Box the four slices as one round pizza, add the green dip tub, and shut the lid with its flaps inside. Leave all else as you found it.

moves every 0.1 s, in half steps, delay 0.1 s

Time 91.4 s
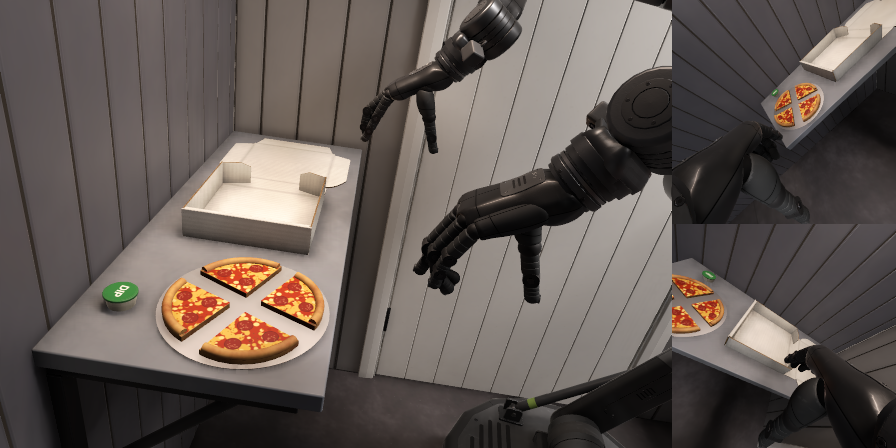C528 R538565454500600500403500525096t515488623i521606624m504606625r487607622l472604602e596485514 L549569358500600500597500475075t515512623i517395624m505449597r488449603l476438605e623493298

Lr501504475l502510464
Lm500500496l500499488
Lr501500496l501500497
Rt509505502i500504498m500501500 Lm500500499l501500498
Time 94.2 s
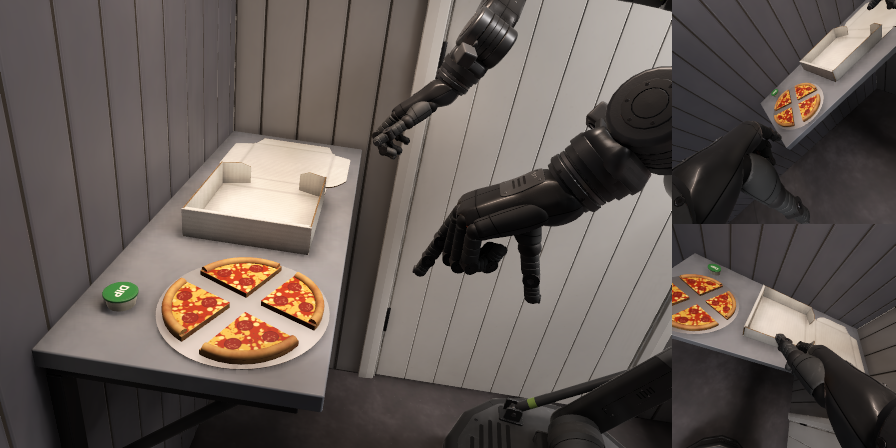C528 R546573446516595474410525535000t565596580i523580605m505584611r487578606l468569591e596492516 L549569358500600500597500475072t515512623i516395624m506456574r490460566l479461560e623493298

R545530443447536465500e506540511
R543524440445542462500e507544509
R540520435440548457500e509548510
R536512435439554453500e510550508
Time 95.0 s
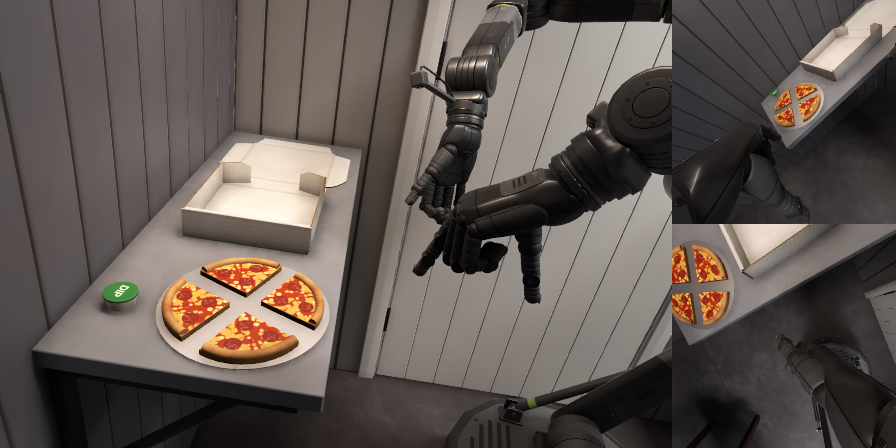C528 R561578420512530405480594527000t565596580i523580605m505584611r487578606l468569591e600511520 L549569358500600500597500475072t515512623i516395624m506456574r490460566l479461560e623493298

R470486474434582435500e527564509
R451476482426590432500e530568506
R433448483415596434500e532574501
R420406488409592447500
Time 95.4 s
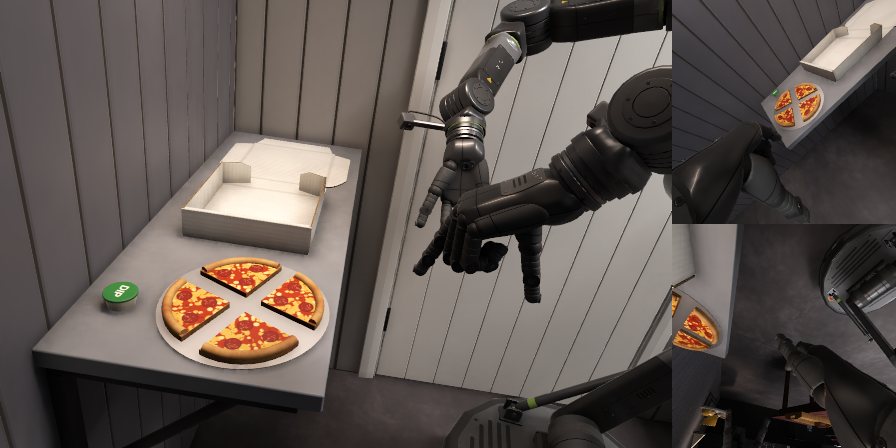C528 R551572414458492410532592477000t565596580i523580605m505584611r487578606l468569591e606525522 L549569358500600500597500475072t515512623i516395624m506456574r490460566l479461560e623493298

R417374506409588459500
R417362537409584464500
R426376573411582465500
R438404606414580462500
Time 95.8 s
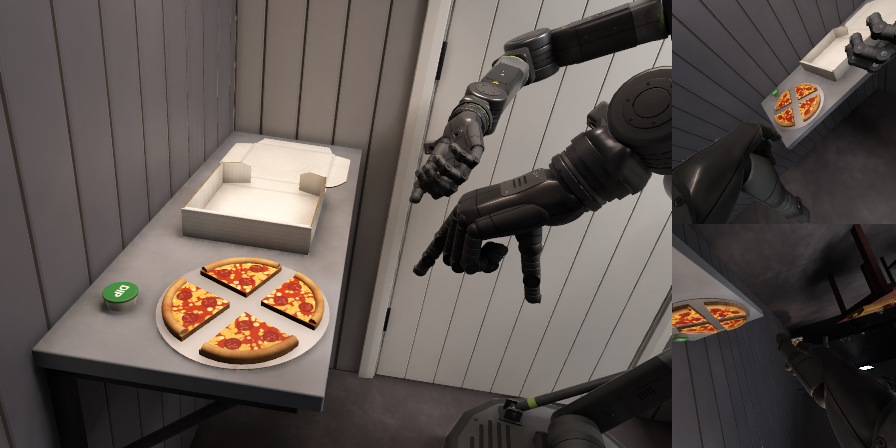C528 R532548418410476464522545414000t565596580i523580605m505584611r487578606l468569591e613538520 L549569358500600500597500475072t515512623i516395624m506456574r490460566l479461560e623493298

R453434632416580458500e547568481
R473466647419576455500e551566478
R494496654422572452500e553562477
R515520651429568453500e551554478
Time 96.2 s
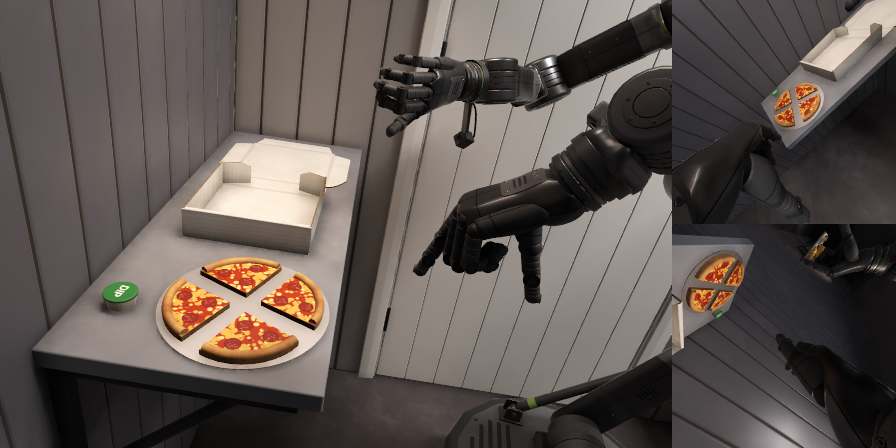C528 R521539446403508524475492403000t565596580i523580605m505584611r487578606l468569591e623550518 L549569358500600500597500475072t515512623i516395624m506456574r490460566l479461560e623493298

R533540644431564452500e550550480
R551552632436560451500e550546480
R563560620439554453500e550540484
R571568610441550456500e552534489
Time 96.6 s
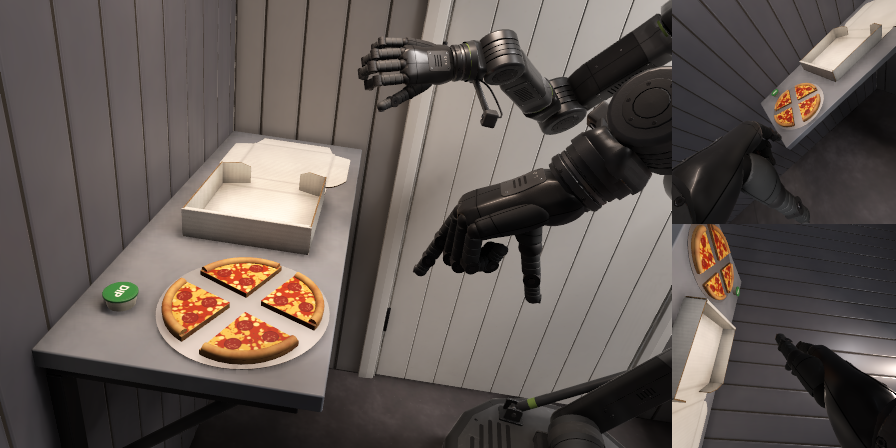C528 R528551475432558546431472433000t565596580i523580605m505584611r487578606l468569591e634559516 L549569358500600500597500475072t515512623i516395624m506456574r490460566l479461560e623493298

R576570599443548459500e552528496
R576566588446544464500
R572560576449540468500
R569552564455536473500
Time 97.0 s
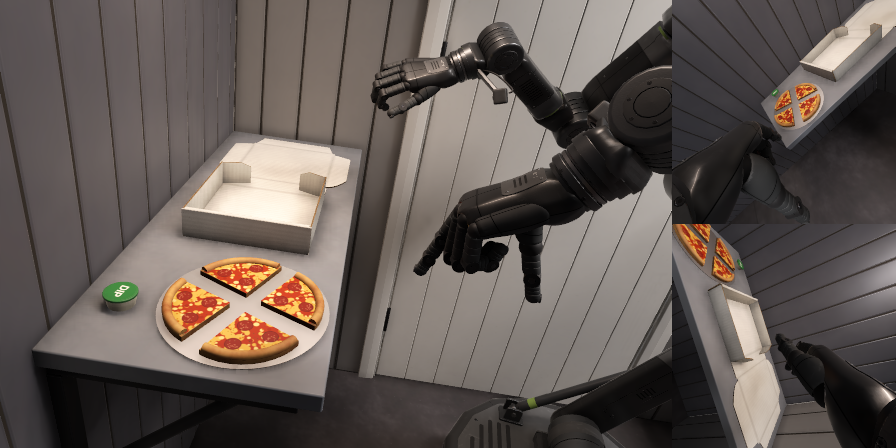C528 R543567495468589533407478469000t565596580i523580605m505584611r487578606l468569591e645564517 L549569358500600500597500475072t515512623i516395624m506456574r490460566l479461560e624493298

R564544555461532475500
R559536546465528479500
R552528537470524483500
R544522529476520485500e527502507
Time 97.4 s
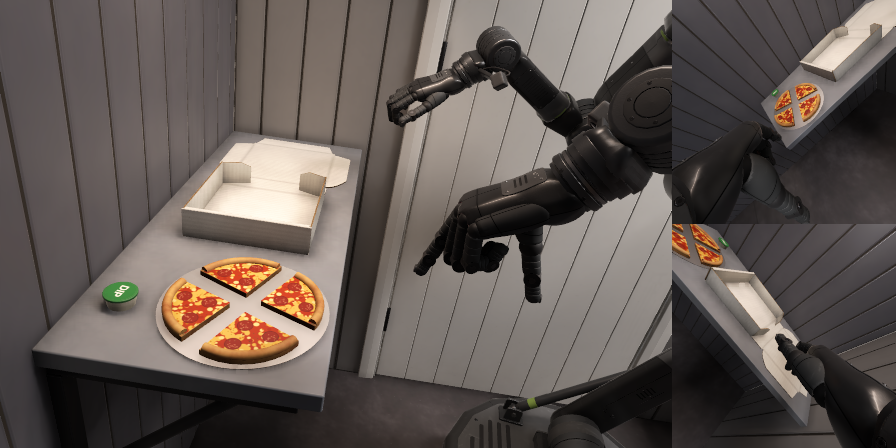C528 R556576505491599512401491494000t565596580i523580605m505584611r487578606l468569591e653566518 L549569358500600500597500475072t515512623i516395624m506456574r490460566l479461560e624493298

R534514523483516489500e520500509
R525510517489512491500
R517506511492508494500
hold
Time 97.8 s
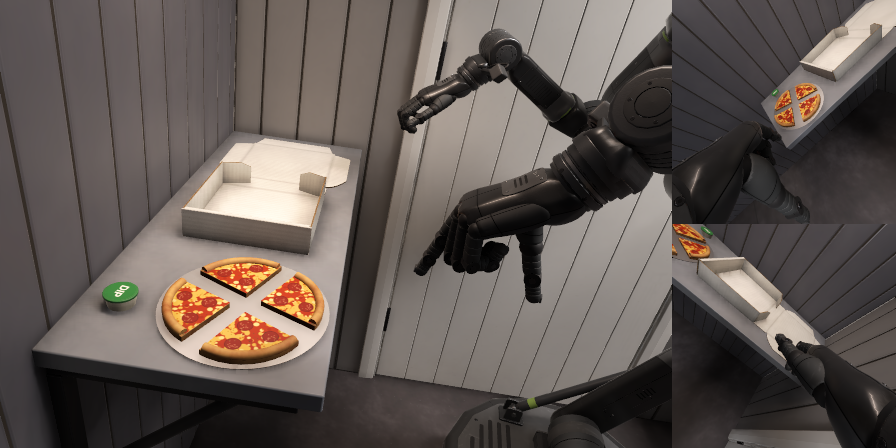C528 R563579509499600501400499506000t565596580i523580605m505584611r487578606l468569591e656566519 L549569358500600500597500475072t515512623i516395624m506456574r490460566l479461560e624493298

hold
hold
hold
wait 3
B501500500
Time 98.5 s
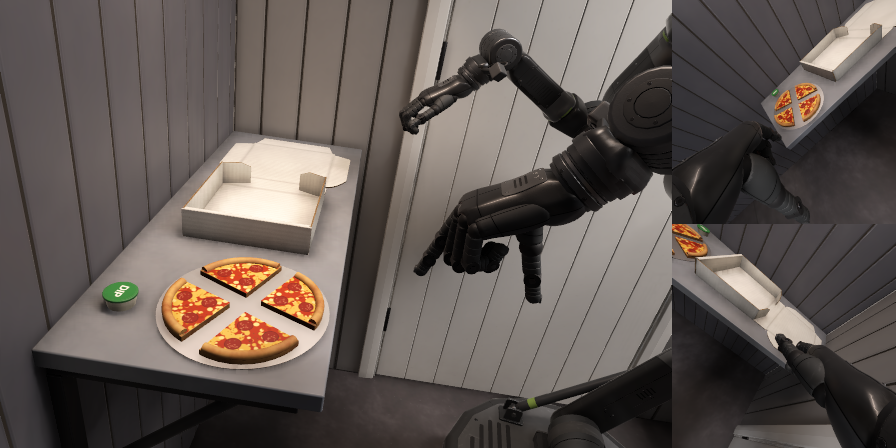C528 R563579509500600500400500506000t565596580i523580605m505584611r487578606l468569591e656566519 L549569358500600500597500475072t515512623i516395624m506456574r490460566l479461560e624493298

B507501500
R500500504 B518503499
B531506498
B543508498
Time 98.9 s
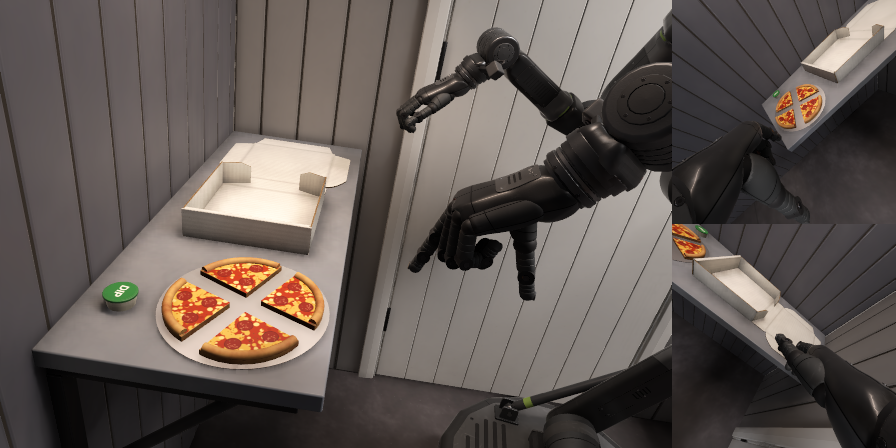C528 R558579510499600500400499507000t565596580i523580605m505584611r487578606l468569591e649566520 L544568359499600500597501475072t515512623i516395624m506456574r490460566l479461560e616493298

B552509498
B559510497
B563510497
R504498502 B563510497
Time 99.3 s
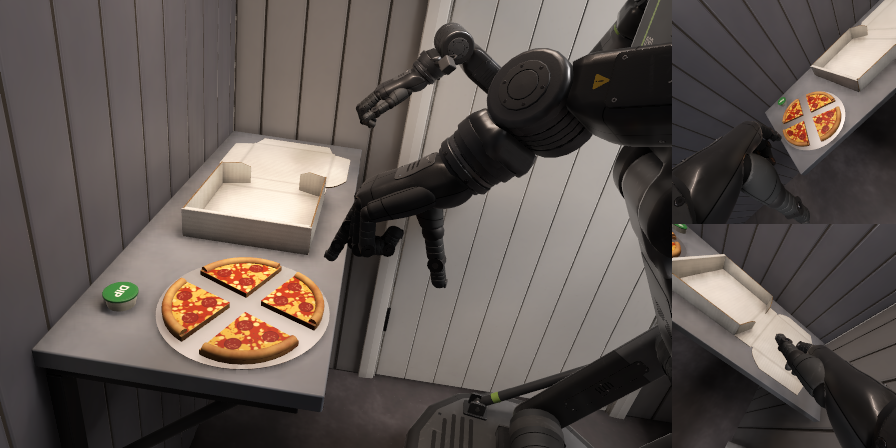C528 R533580513500600500400500507000t565596580i523580605m505584611r487578606l468569591e626566522 L518569362500600500597500474072t515512623i516395624m506456574r490460566l479461560e591493301

B561510497
B556510497
B549509498
B540507498
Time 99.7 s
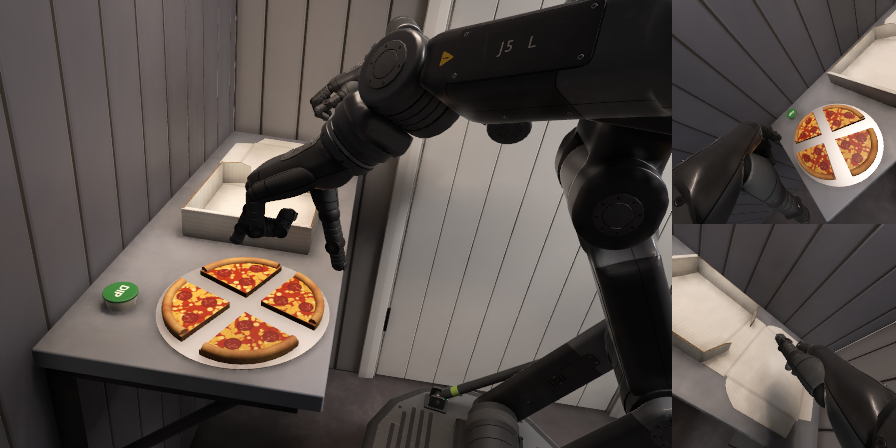C528 R510580516500600500400500508000t565596580i523580605m505584611r487578606l468569591e603566524 L493569365500600500596500473072t515512623i516394624m506456574r490460566l479461560e567493303

B529504498
B517502499
hold
hold
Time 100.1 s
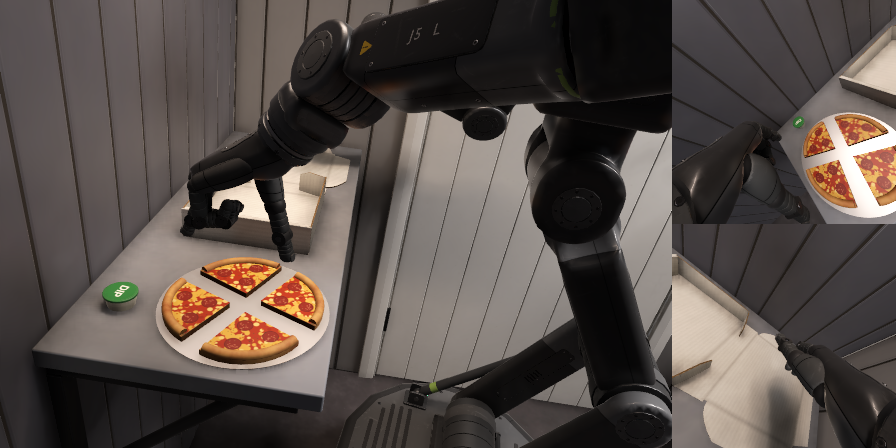C528 R502580518500600500400500508000t565596580i523580605m505584611r487578606l468569591e596566526 L484569366500600500596500473072t515512623i516394624m506456574r490460566l479461560e558492304

hold
hold
hold
hold
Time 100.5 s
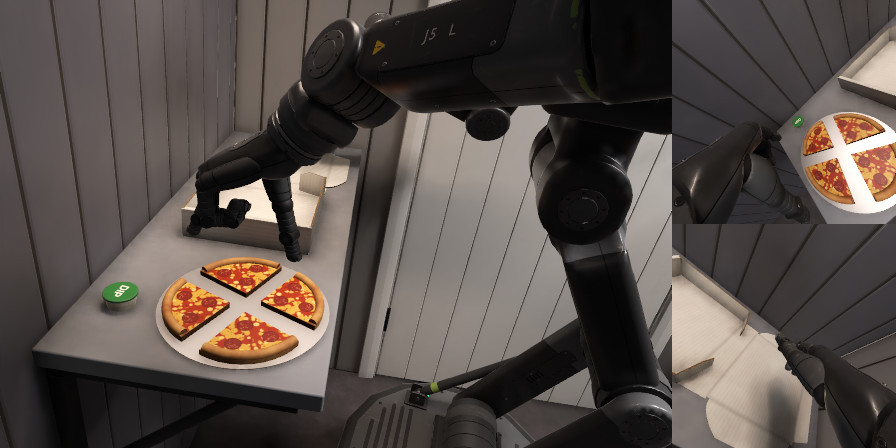C528 R503579517500600500400500509000t565596580i523580605m505584611r487578606l468569591e596566525 L485568366500600500596500473072t515512623i516394624m506456574r490460566l479461560e558493304

hold
hold
hold
E499501
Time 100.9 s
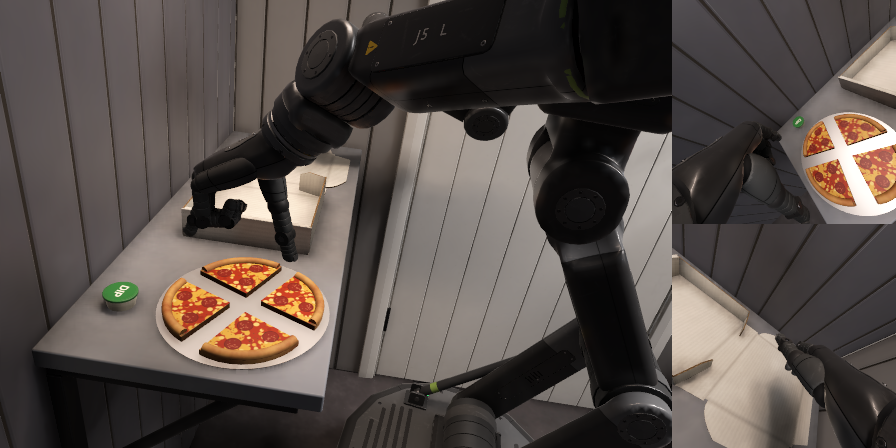C528 R502579517500600500400500508000t565596580i523580605m505584611r487578606l468569591e595566525 L485569366500600500596500473072t515512623i516394624m506456574r490460566l479461560e558493304

E489515
E468542
E441577
E416608
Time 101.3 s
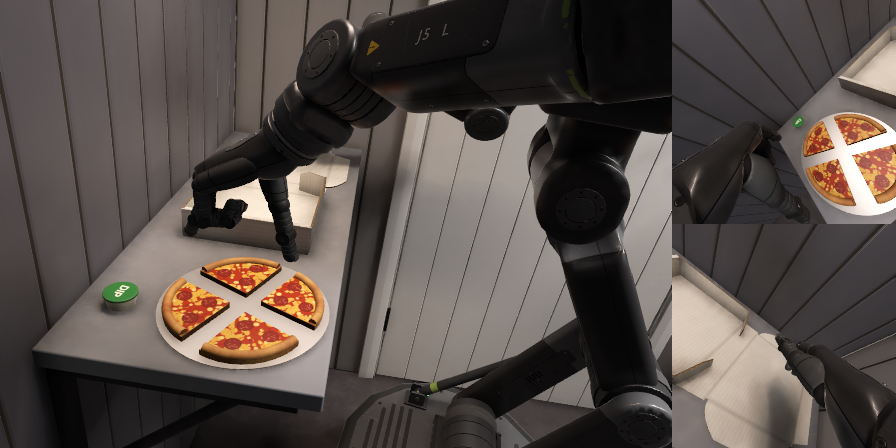C528 R503579517500600500400500508000t565596580i523580605m505584611r487578606l468569591e595566525 L485569366500600500596500473072t515512623i516394624m506456574r490460566l479461560e558493304

E400630
E394637
E401629
E418606
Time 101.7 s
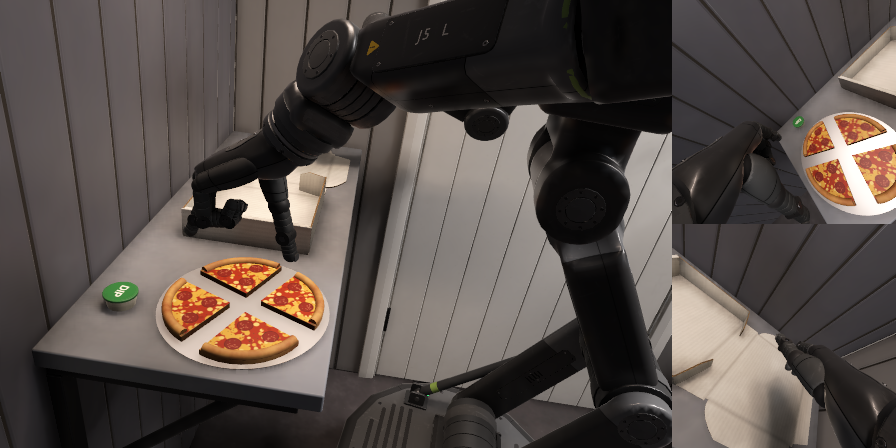C528 R503579517500600500400500508000t565596580i523580605m505584611r487578606l468569591e595566525 L485569366500600500596500473072t515512623i516394624m506456574r490460566l479461560e558493304

E446571
hold
hold
hold
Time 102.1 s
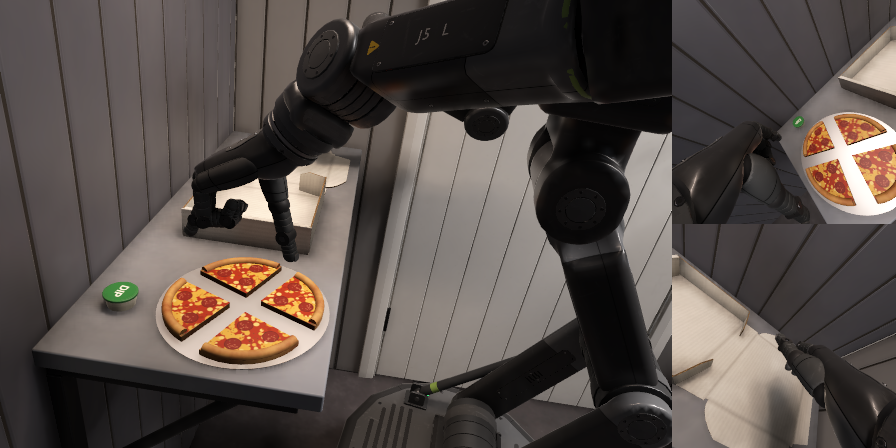C528 R503579517500600500400500508000t565596580i523580605m505584611r487578606l468569591e595566525 L485569366500600500596500473072t515512623i516394624m506456574r490460566l479461560e558493304

hold
hold
hold
L476530527t500499500i500501500
L453560552t500495501i500504501
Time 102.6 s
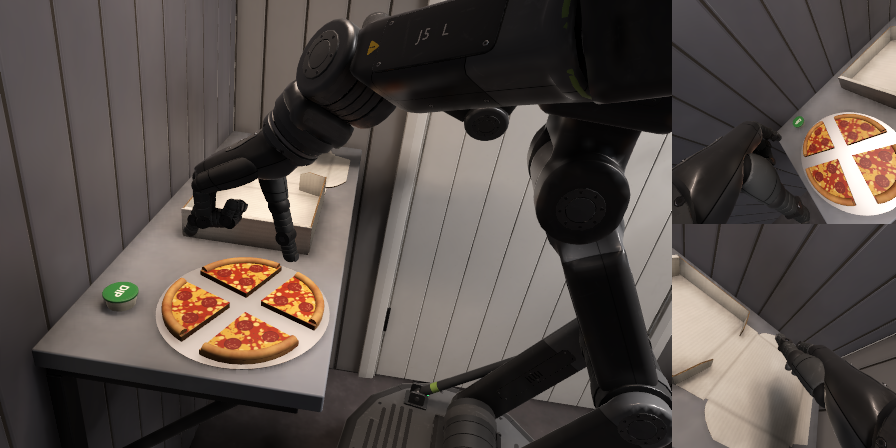C528 R503579517500600500400500508000t565596580i523580605m505584611r487578606l468569591e595566525 L484570367500600500596500473071t515512623i516395624m506456574r490460566l479461560e556494305

L438578566501498502500i500504501
L438576564t500495501i500506501
L448574556t500491502i500510502m500500499r500500499l500500499
L459570546t500497500i500503500m501500500r499500500l500501500
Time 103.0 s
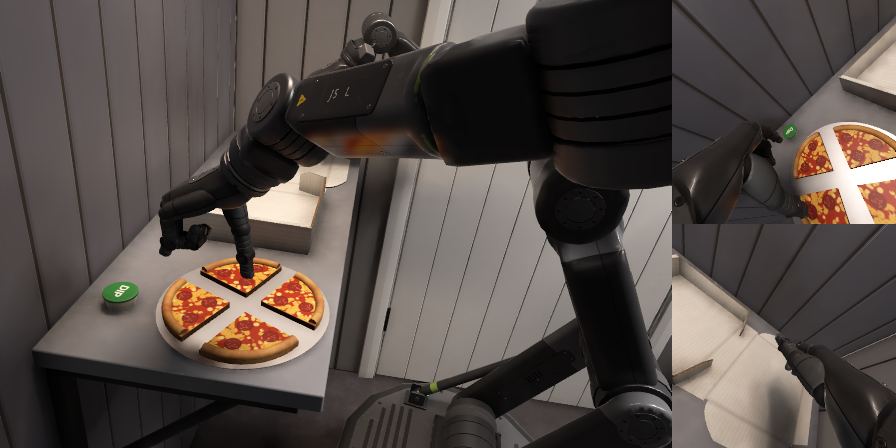C528 R502580517500600500400500509000t565596580i523580605m505584611r487578606l468569591e595566525 L470587379500600501597501474061t515505624i516403626m506456574r490460566l479461559e539509314

L476560529m500500501
L489550517499500503500m500500501
L498546505
L501542502l500499500
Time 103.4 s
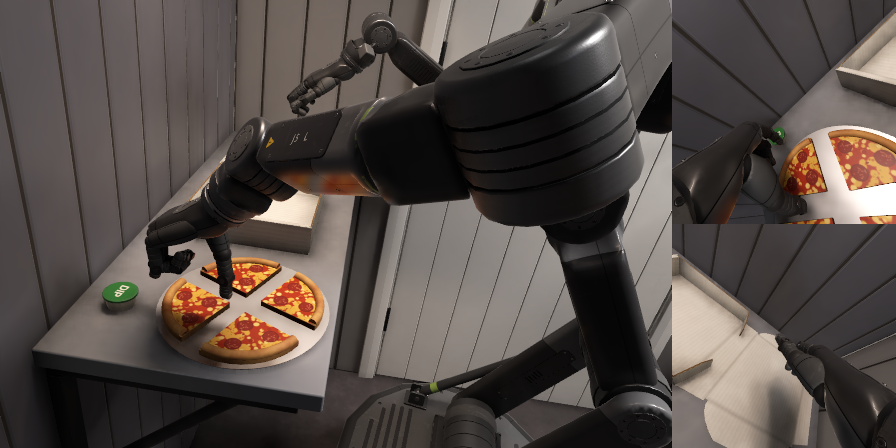C528 R502579517500600500400500508000t565596580i523580605m505584611r487578606l468569591e595566525 L467598383499600500597501474060t515504624i516403625m506456575r490460566l479462560e535517319

L502528499r501500500
hold
hold
hold
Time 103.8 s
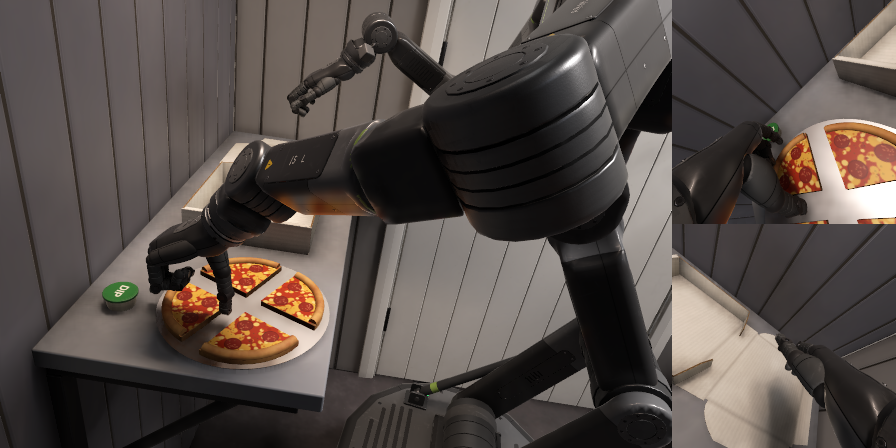C528 R502579517500600500400500508000t565596580i523580605m505584611r487578606l468569591e595566525 L467602383499600500597501474060t515504624i516403625m506456575r491460566l478461560e534519320

hold
L501496502
L501494502
hold
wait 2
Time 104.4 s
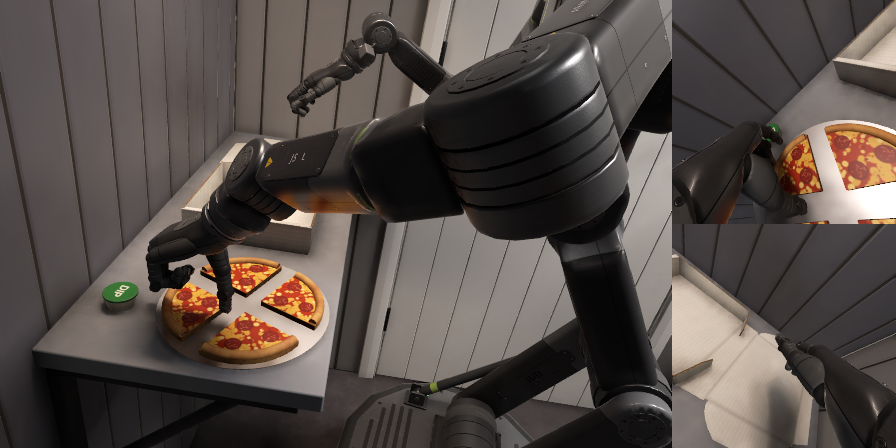C528 R502579517500600500400500508000t565596580i523580605m505584611r487578606l468569591e595566525 L466602383499600500597501474060t515504624i516403625m506456575r491460566l478461560e534518320

hold
L503502501500498500500
L503508501
L501510504500498500500
L501510502500498500500
L501508502
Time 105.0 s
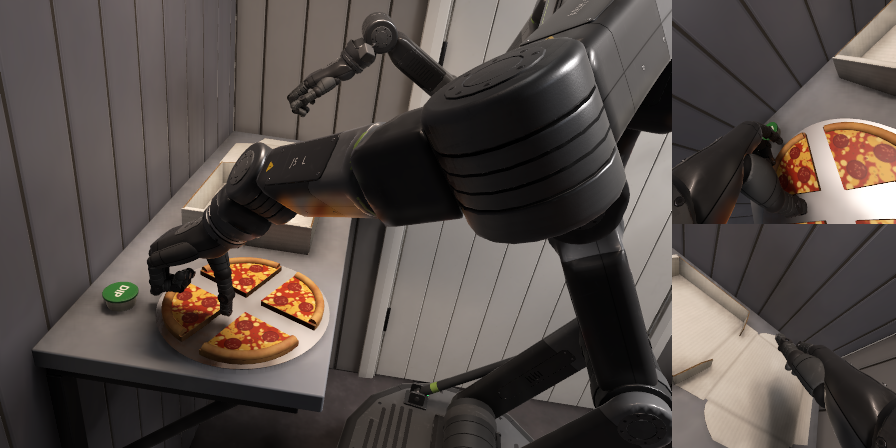C528 R502579517500600500400500508000t565596580i523580605m505584611r487578606l468569591e595566525 L467603383499600500597501475060t515504624i516403625m506456575r491460566l478461560e534520321

L502510499
L501508502
L501510502
L501508502e495500504
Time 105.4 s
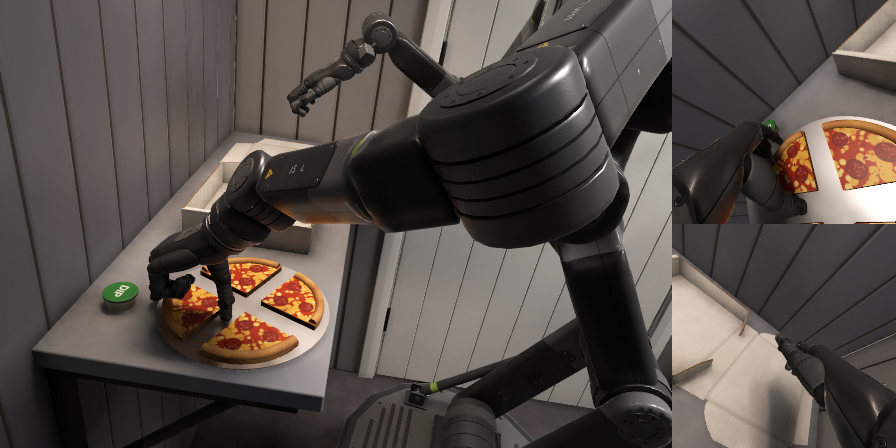C528 R502579517500600500400500508000t565596580i523580605m505584611r487578606l468569591e595566525 L467606383499600500597501476060t515504624i516402625m506456575r491460566l478461560e534521322

L503498501
Lt500499501
hold
L500498500
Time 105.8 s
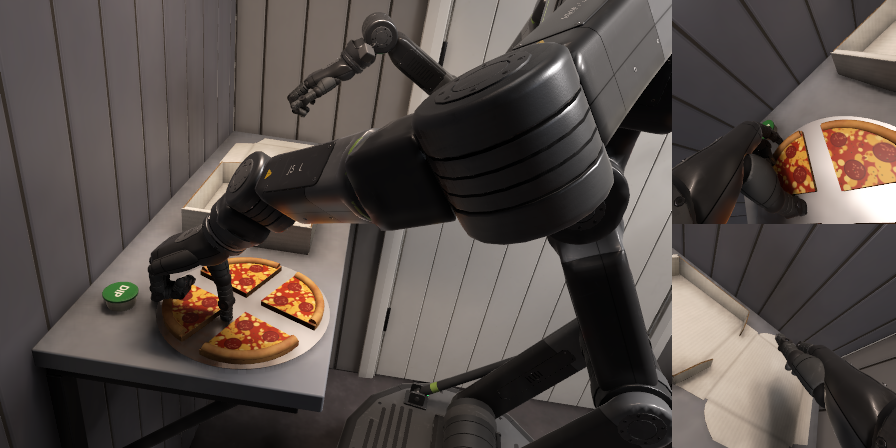C528 R502579517500600500400500508000t565596580i523580605m505584611r487578606l468569591e595566525 L467606383499600500597501476060t515505624i516403625m506456575r491460566l478461560e533520322

hold
hold
L501498497501500502500
Lt500498500i499505501
Lt500493500i500510501
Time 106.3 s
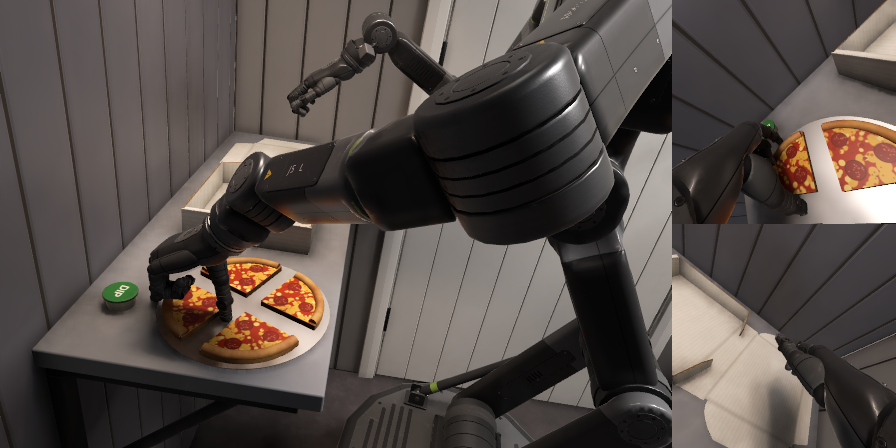C528 R502579517500600500400500508000t565596580i523580605m505584611r487578606l468569591e595566525 L467606383499600500597502476060t515505625i516403625m506456575r491460566l478461560e534520321

L502498499t500489500i500513500
Lt500489500i500510500
Lt500496500i500498500
Li500502500m500500498r500500499l500500499
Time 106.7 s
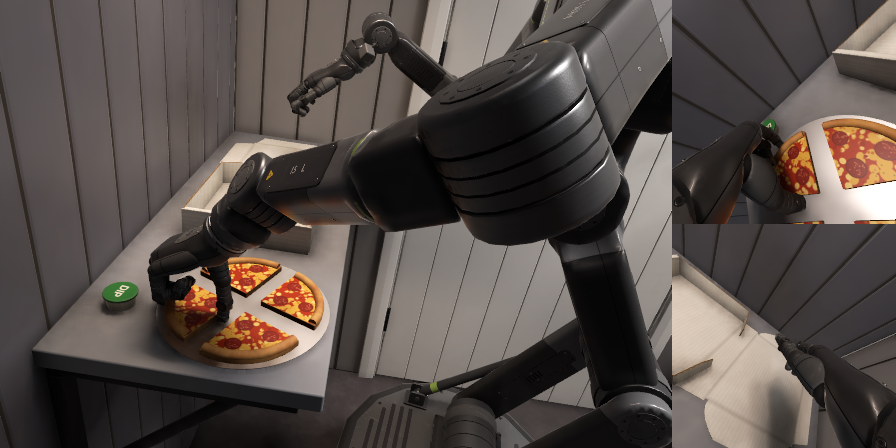C528 R502579517500600500400500508000t565596580i523580605m505584611r487578606l468569591e595566525 L467606382499600500597501476050t515500624i515412625m506456575r491460566l478461560e534520321

L501496502m500500497r500500497l500500498
L501484502t500496501i500505500m500500497l501500497
L501464502501502502500t500495500i500505500m500500497r500500497
L501436502501508502500m500500497r499500498l500500498
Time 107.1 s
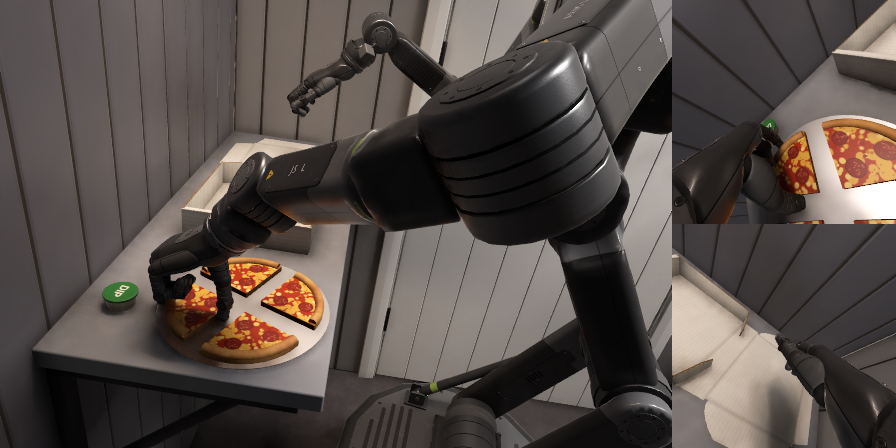C528 R502580517500600500400500508000t565596580i523580605m505584611r487578606l468569591e595566525 L467604382499600500597502475050t515499625i515412625m506456572r491460563l479461557e534519320

L503418508500512500500m500500497r499499498l500499498
L503422533500518500500
L506442561500520500500
L508468595500522500500
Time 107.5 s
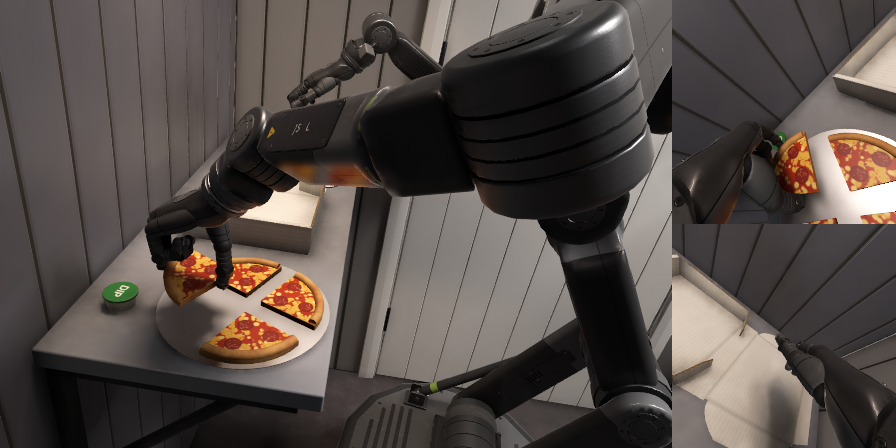C528 R503579517500600500400500508000t565596580i523580605m505584611r487578606l468569591e595566525 L467590386498600501594502466049t515498624i515412625m506456568r490459561l479460555e534513319

L510486619499524498500
L510496632499524498500
L511496634500524500500
L512496633501524502500
